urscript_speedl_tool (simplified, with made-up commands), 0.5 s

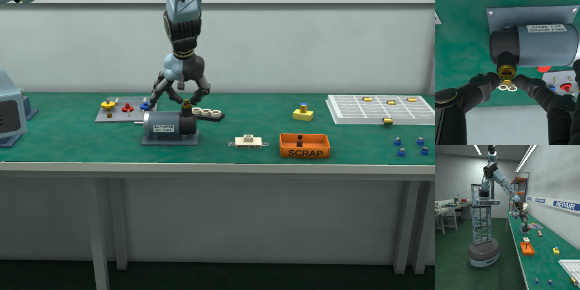R -97 546 1550, -1 90 43, -99 -5 9, 20, tips 0 -23 175, 30 100 174, 0 20 177, -30 100 174. Base. Camera 681, 0 41 91, 100 1 0

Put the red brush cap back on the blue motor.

speedl(in_tool([-0.021, 0.010, -0.031, -0.01, 0.01, -0.01]), a=5)
rq_move(184)
set_thumb([0.000, -0.016, 0.001])
set_index([0.000, 0.031, -0.023])
set_middle([0.000, 0.018, 0.001])
set_ring([0.000, 0.029, -0.023])
set_base([0.000, 0.000, 0.000])
